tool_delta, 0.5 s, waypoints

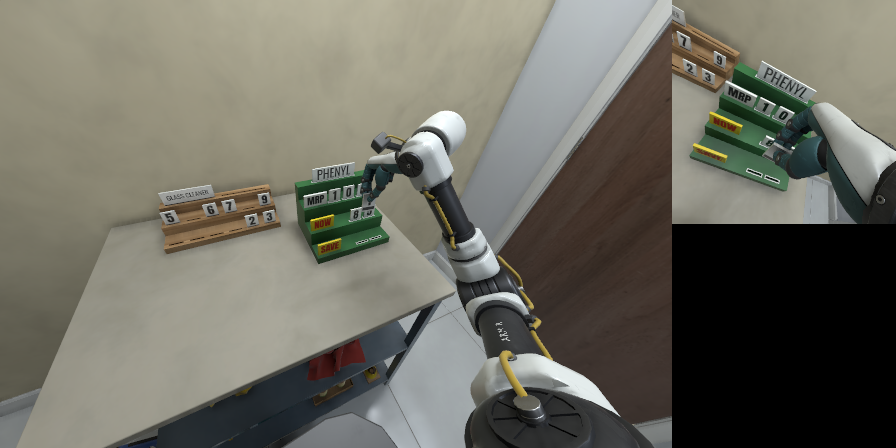R 100 321 493, -19 98 -2, -35 -5 94, 0, tips 15 38 123, 24 53 125, 7 52 125, -10 43 56, -22 42 51. Base. Head -28 35. Camera 513, 3 65 76, 100 -5 0

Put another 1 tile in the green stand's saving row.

R484496578500500494501t501512496i499494498m499493497r500500500l500500500
